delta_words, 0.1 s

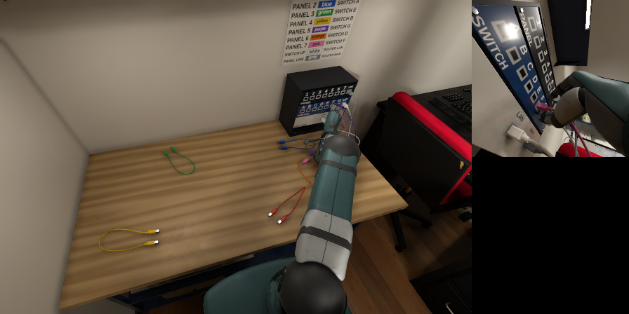R 438 608 817, 39 11 91, 4 -99 10, 14, tips 15 26 124, 15 68 125, 6 42 70. Base. Head -15 49. Camera 1562, 0 75 66, 100 0 0

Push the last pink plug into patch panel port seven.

R left 18 up 8 near 33 tipnear 3 tipleft 1 close 1t500500500i500499500m500500502 B500500500
